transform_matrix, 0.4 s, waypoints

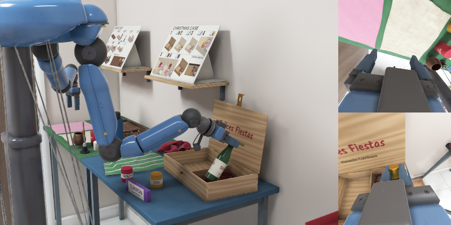R 558 -462 204, 82 -20 -54, -24 -97 1, 24. L 424 729 184, 0 0 -100, 0 -100 0, 94. Base. Camera -575 -1505 662, 60 77 -21, 79 -62 -1
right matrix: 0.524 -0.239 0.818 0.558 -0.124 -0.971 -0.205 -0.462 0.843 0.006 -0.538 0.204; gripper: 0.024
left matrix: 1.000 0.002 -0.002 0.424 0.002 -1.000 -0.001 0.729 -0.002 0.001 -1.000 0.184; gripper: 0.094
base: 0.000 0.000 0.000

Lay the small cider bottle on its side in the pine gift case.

right matrix: 0.831 -0.236 0.504 0.590 -0.201 -0.972 -0.124 -0.470 0.519 0.001 -0.855 0.111; gripper: 0.000
left matrix: 1.000 0.002 -0.001 0.424 0.002 -1.000 -0.001 0.729 -0.001 0.001 -1.000 0.184
